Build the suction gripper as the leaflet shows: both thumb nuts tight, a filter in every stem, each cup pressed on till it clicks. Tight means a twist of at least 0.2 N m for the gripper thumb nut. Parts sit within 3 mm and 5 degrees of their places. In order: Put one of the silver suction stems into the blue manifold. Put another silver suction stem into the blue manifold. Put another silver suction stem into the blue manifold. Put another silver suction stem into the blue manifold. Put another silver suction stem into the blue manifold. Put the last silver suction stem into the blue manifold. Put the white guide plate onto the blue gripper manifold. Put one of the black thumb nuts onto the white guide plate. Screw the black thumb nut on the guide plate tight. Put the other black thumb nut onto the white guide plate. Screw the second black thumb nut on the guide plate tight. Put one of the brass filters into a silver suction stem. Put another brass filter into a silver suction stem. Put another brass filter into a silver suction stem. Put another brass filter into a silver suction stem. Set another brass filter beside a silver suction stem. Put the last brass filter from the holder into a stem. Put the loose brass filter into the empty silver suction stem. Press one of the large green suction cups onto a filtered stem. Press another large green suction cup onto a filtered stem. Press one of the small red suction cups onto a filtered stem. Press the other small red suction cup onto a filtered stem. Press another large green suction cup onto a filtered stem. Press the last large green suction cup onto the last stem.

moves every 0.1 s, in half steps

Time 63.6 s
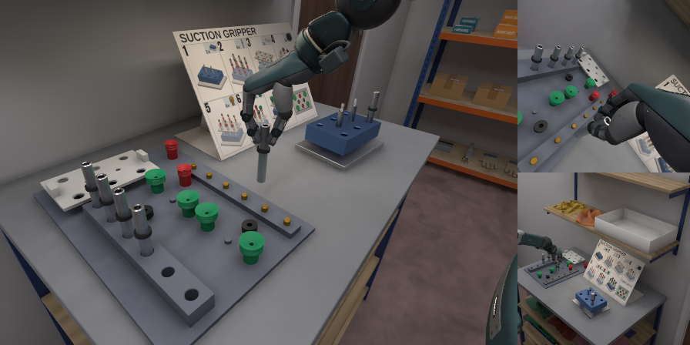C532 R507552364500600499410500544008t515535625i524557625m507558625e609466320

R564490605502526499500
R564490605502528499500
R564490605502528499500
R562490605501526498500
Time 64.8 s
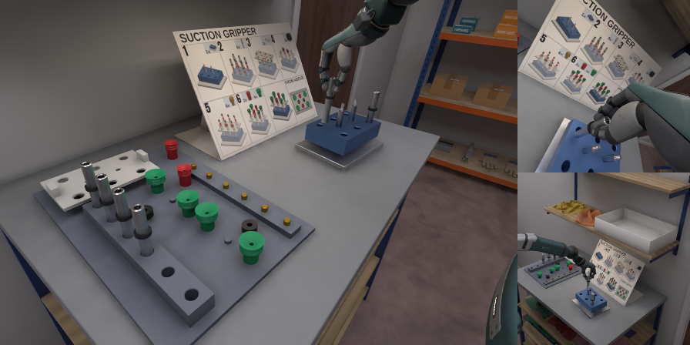C532 R545547423500600499446500584008t515535625i524557625m507558625e610467331

R571496592502520499500
R567498585502518499500
R555498572502516499500
R545500556500512500500
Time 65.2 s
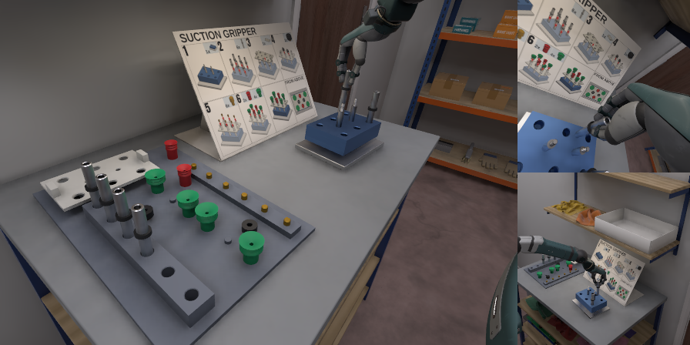C532 R557547440500600500458500591008t515535625i524557625m507558625e609469339

R532502539500508500500
R522502525
R512502513502502499500
hold
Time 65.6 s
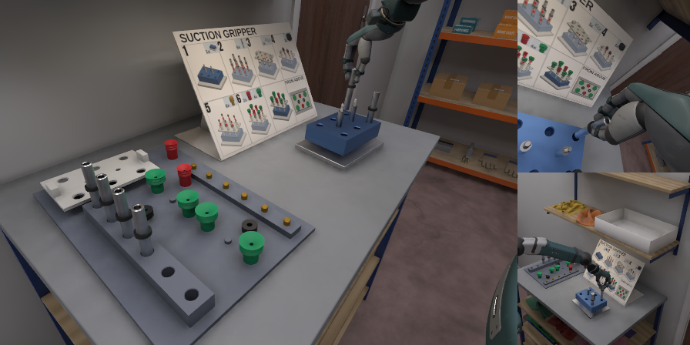C532 R562547446500600500462500592008t515535625i524557625m507558625e609470342

hold
hold
R501506498
R501514498
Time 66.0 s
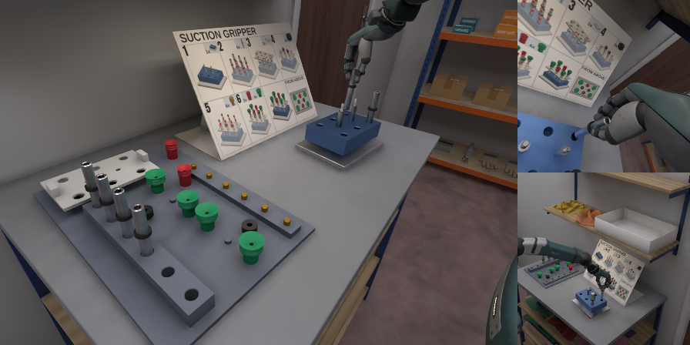C532 R562548446500600500462500592008t515535625i524557625m507558625e609470342

R499520498
R499524498
R499528498
R500532500
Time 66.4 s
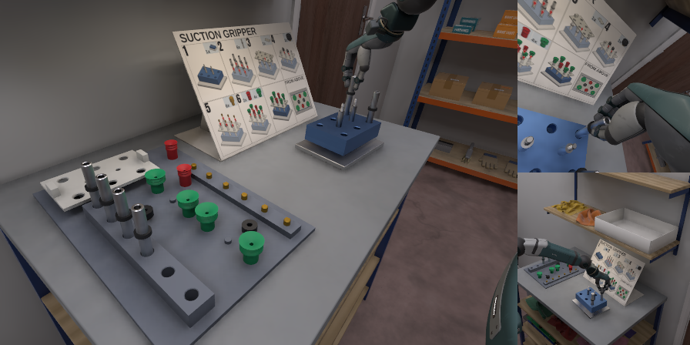C532 R562552445500600500462500592008t515535625i524557625m507558625e609471343

R500530500
R500524500
hold
R500504500
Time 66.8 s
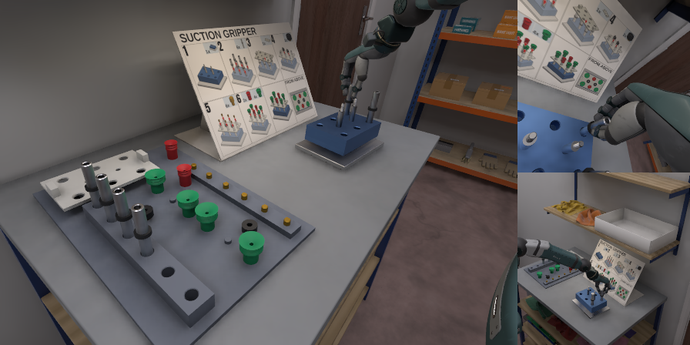C532 R562557445500600500462500592008t515535625i524557625m507558625e608471345

hold
hold
Rt500506498i500498499m500497499
R500498500t500499500i500499500m500499500
Rt500498500i500502500m500502500
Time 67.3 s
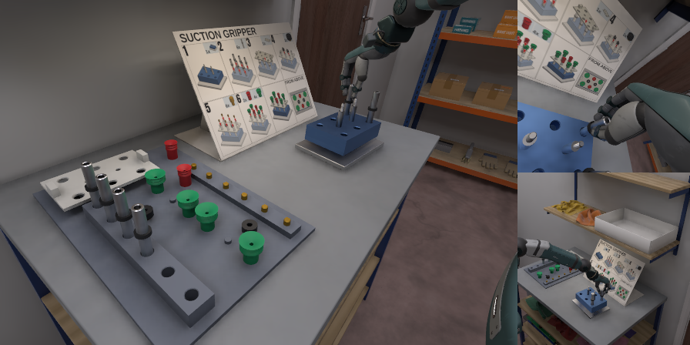C532 R562557445500600500462500592009t515534625i524558625m507559626e608471345

Rt500496500i500504500m500504500
Rt500490500i500511500m500511500
Rt500489500i500512500m500512500
Rt500492500i500508500m500508500
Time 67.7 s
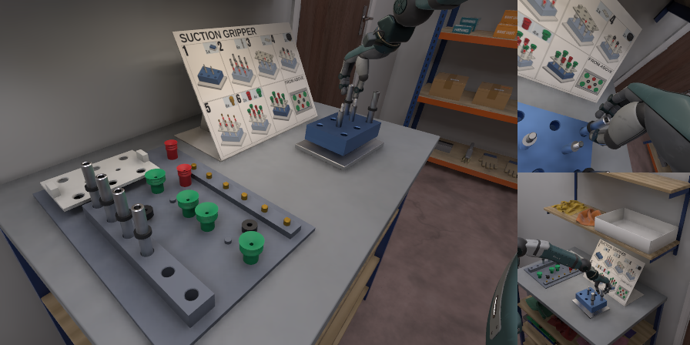C532 R562557445500600500462500592027t515526625i524567625m507568626e608471345

Rt500497500
hold
Rm500499500
R500496500
R500492500
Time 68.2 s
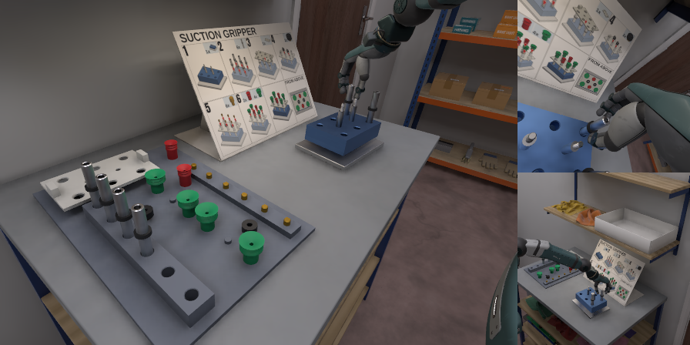C532 R562557445500600500462500592033t515523625i524570625m507570626e608471345

R500484500
R500474500
R499464498
R497460497
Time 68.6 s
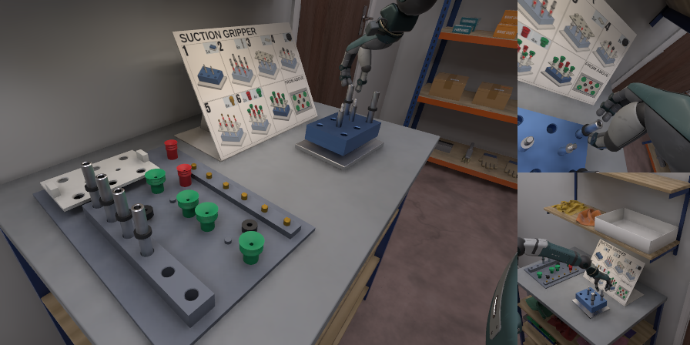C532 R562551445500600500462500592033t515523625i524570625m507570626e609470343

R490468486498496501500
R475480472500492500500
R459490451500488500500
R446496432500484500500
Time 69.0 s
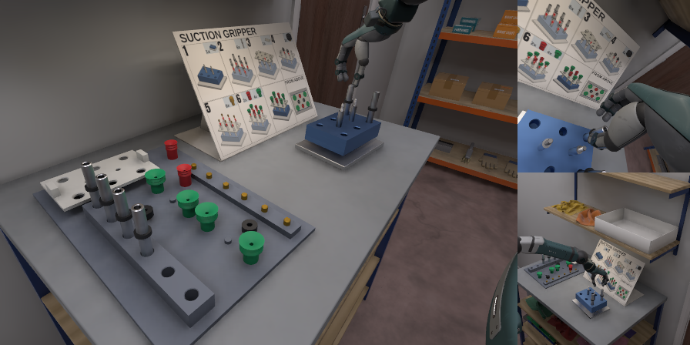C532 R556547438500600500456500590033t515523625i524570625m507570626e609469339

R436502418498480501500
R430504412498478501500
R425506411498478501500
R425508409498476501500
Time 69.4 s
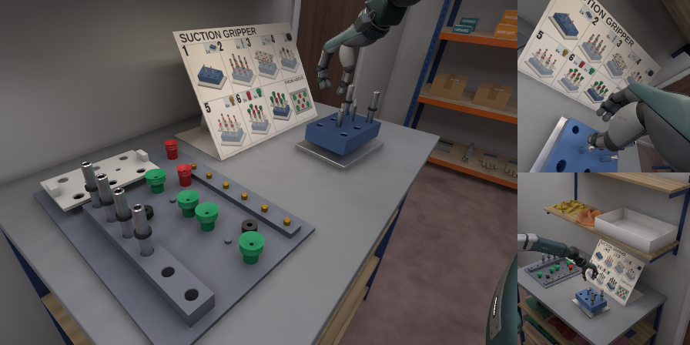C532 R544548423500600500444500583033t515523625i524570625m507570626e609467331

R424508407500476500500
R424508407500476500500
R426508404498476501500
R424506405498474501500
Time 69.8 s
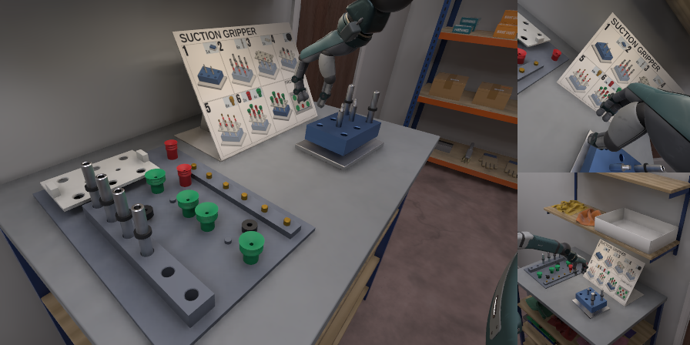C532 R528550402500600500429500571033t515523625i524570625m507570626e609466326

R423506403498474501500
R426508404498474501500
R426508404499474502500
R426508404499474502500
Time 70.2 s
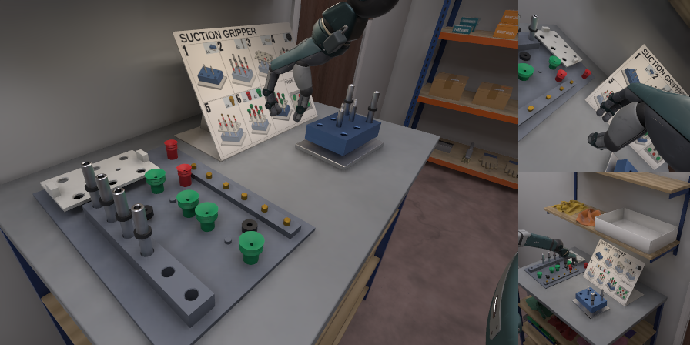C532 R514551384500600501417500556033t515523625i524570625m507570626e608466324

R425508402498474501500
R425508402498474501500
R425508402498476501500
R425508402498476501500
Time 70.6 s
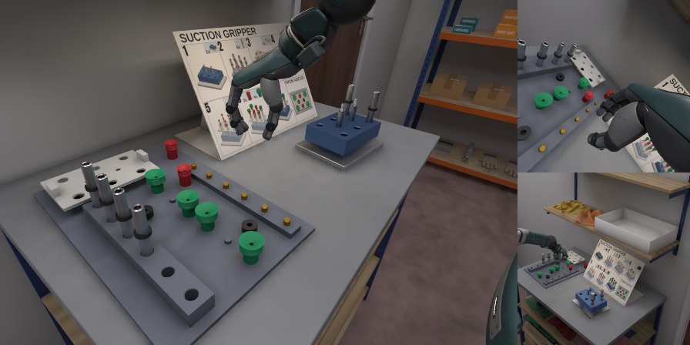C532 R499553365501600500409501541033t515523625i524570625m507570626e602467323

R426508404499476502500
R427508402501476502500
R427506402498478501500
R428506404498478501500
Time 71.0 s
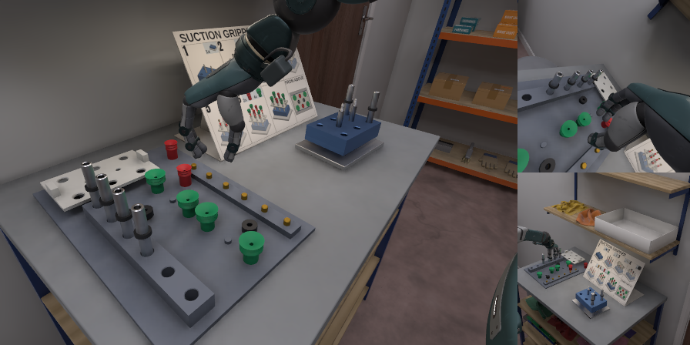C532 R485554347501600500403501525033t515523625i524570625m507570626e594469322

R428508404498480501500
R430508405499480502500
R437508414501482502500
R447508430501486502500
